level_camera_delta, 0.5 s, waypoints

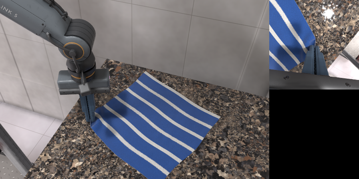R -130 672 557, 0 100 0, -100 0 -6, 2. Camera 1601, 0 71 70, 100 0 0

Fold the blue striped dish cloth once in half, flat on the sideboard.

R570428505500474501499
